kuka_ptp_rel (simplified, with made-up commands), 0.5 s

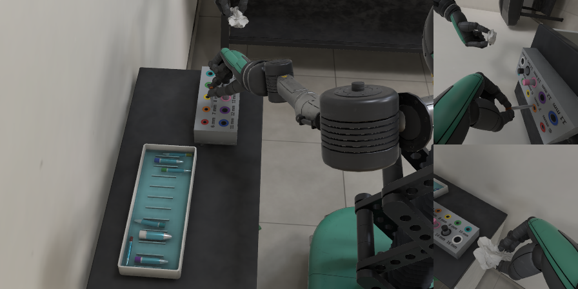R joints 101 74 -112 108 -86 34 -157, 500 -239 120, -8 36 -93, 97 23 1, 8, tips 12 29 126, 24 53 126, 7 51 128, -10 43 56, -22 42 51. L joints 108 36 -128 114 3 -26 47, 511 2 106, 70 -2 -71, -7 99 -10, 0, tips 16 -39 124, 16 -56 125, 7 -45 63, -10 -43 56, -22 -42 51. Torso joints 305. Base. Camera 385 897 960, 9 -65 -75, -99 -13 0

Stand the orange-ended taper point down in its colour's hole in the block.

R: GRIP(0.0)
L: PTP_REL {A1 -1.16, A2 0.58, A3 0.61, A4 -1.70, A5 -0.72, A6 2.30, A7 0.30}
L: GRIP(0.5)
